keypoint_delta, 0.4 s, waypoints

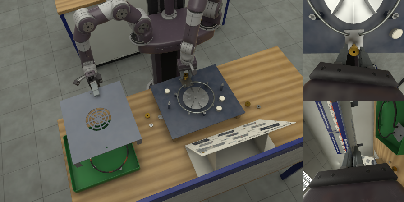R -343 1062 672, 33 -6 -94, 2 100 -5, 8. L 105 1166 845, 0 100 0, -99 0 -15, 35. Base. Camera 1277, -6 86 51, 100 7 0

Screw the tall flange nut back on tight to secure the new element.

R500502500499500501499485500 L498499499531500461472499543 B500500500
